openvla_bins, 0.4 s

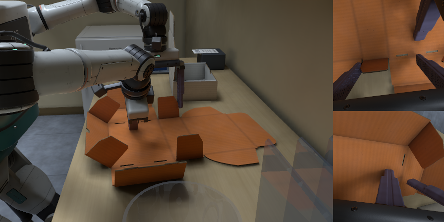R -94 40 839, -12 55 83, -19 -83 52, 0. L -27 -16 894, 3 94 33, -97 10 -21, 128. Base. Camera 401, 0 -91 -41

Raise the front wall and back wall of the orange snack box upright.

128 128 128 128 128 128 0 98 103 110 122 119 153 254 128 128 128
